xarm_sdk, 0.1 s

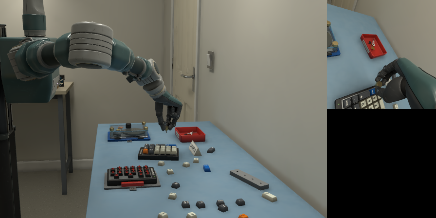R 493 -104 945, 1 0 -100, 82 57 0, 7, tips 15 35 124, 24 58 126, 6 57 125, -11 43 56, -22 42 51. Base. Camera 297 -1285 1246, 15 97 -20, 99 -15 1
arm.set_servo_cartesian([493.0, -103.8, 945.0, 179.8, 0.3, 125.1])
arm.set_gripper_position(65)
arm.move_thumb(15.1, 34.8, 124.1)
arm.move_index(24.2, 57.5, 125.6)
arm.move_middle(5.7, 56.8, 125.2)
arm.move_ring(-10.5, 42.6, 56.0)
arm.move_little(-22.0, 41.7, 50.8)
base.move(0.0, 0.0, 0.0)

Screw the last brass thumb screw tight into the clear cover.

arm.set_servo_cartesian([455.8, -53.9, 944.6, 180.2, 0.0, 131.1])
arm.set_gripper_position(0)
arm.move_thumb(16.0, 46.0, 120.6)
arm.move_index(22.7, 51.0, 123.5)
arm.move_middle(6.2, 51.6, 122.9)
arm.move_ring(-10.7, 42.9, 55.8)
arm.move_little(-21.3, 40.9, 51.5)
base.move(0.1, 0.0, 0.0)
